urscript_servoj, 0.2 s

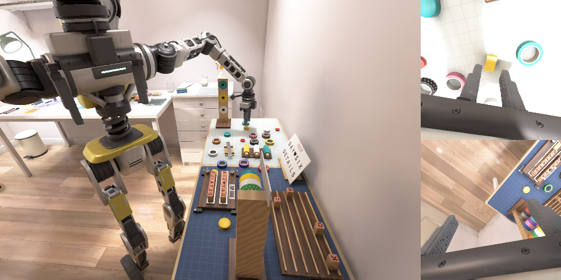R joints 123 34 -95 102 -60 98 -112, 387 -115 410, 0 0 -100, 0 100 0, 110. L joints 60 106 -103 90 101 -48 -8, 187 610 60, 0 0 -100, -23 97 0, 29. Torso joints 476. Base. Camera 755 -224 526, -63 59 -51, 71 70 -5
servoj([2.1498, 0.5964, -1.6556, 1.7735, -1.0512, 1.7102, -1.9474]) # right
rq_move(0) # right
servoj([1.0434, 1.8570, -1.7990, 1.5770, 1.7562, -0.8374, -0.1352]) # left
rq_move(188) # left
set_torso([0.476])
set_base([0.000, 0.000, 0.0000])

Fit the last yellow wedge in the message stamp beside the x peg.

servoj([1.0406, 1.8508, -1.8065, 1.5716, 1.7587, -0.8275, -0.1361]) # left
